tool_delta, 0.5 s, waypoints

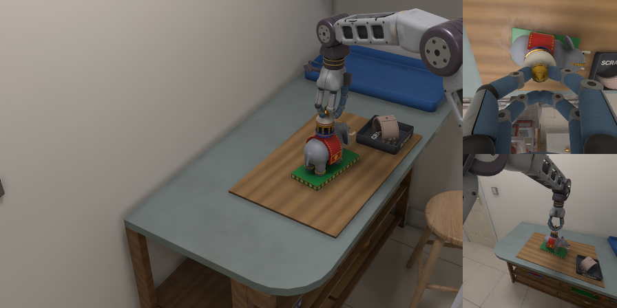R 240 907 1473, 0 100 0, 58 0 82, 17, tips 18 -16 146, 18 17 146, -18 5 142, -18 -5 142. Base. Camera 1131, -3 58 82, 100 5 0

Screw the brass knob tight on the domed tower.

R507486501500500610485t500523489i500468484m500482490r500519489 B500500500
